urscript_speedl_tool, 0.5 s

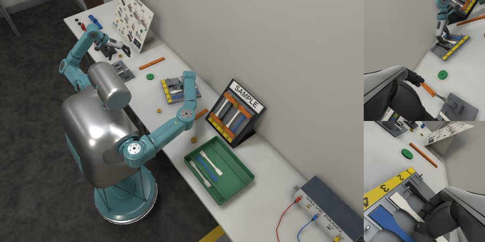R 5 1255 1079, 6 100 -6, -27 7 96, 10, tips 15 34 125, 21 58 125, 4 59 125. L -387 1109 1219, 0 100 0, -96 0 -28, 96, tips 15 12 123, 21 -106 124, 4 -106 125. Base. Camera 1281, 0 83 56, 100 0 0

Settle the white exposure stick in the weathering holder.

speedl(in_tool([-0.002, -0.003, -0.019, 0.00, 0.00, 0.00]), a=5) # right
rq_move(209) # right
set_thumb([0.000, -0.003, 0.000]) # right
set_index([0.000, 0.007, 0.000]) # right
set_middle([0.000, 0.003, 0.000]) # right
speedl(in_tool([0.000, 0.000, 0.000, 0.00, 0.00, 0.00]), a=5) # left
rq_move(0) # left
set_thumb([0.000, 0.000, 0.000]) # left
set_index([0.000, 0.000, 0.000]) # left
set_middle([0.000, 0.000, 0.000]) # left
set_base([0.000, 0.000, 0.000])
